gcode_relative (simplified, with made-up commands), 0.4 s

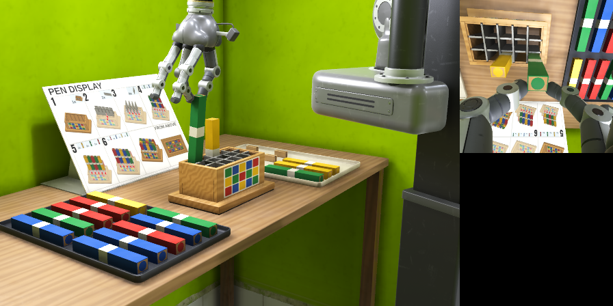R 460 243 268, 4 6 -100, -37 93 4, 23, tips 0 -23 176, 30 106 171, 0 23 178, -30 105 171. Base. Camera -644 863 433, 82 -53 -24, -54 -84 0

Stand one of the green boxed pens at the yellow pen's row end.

G91 G1 X12.4 Y3.8 Z-52.3 A0.1 B0.1 C0.0 S8.3
